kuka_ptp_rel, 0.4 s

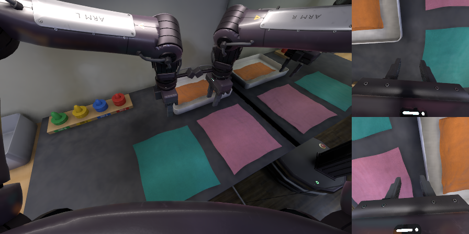R joints 123 27 -122 90 -74 29 42, 537 -159 96, 0 0 -100, 96 29 0, 44. L joints 125 13 -116 96 -69 31 98, 480 30 97, 0 1 -100, -96 -29 0, 44. Torso joints 609. Base. Head 0 52. Camera 136 -1 492, 61 0 -79, 0 -100 0

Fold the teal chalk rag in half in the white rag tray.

R: PTP_REL {A1 -0.40, A2 -0.51, A3 -0.29, A4 -1.04, A5 0.12, A6 0.28, A7 -0.52}
L: PTP_REL {A1 -0.31, A2 -0.39, A3 -0.36, A4 -0.93, A5 0.09, A6 0.24, A7 -0.57}
SET_base({forward -107.8, left 9.9, turn_left 3.26})
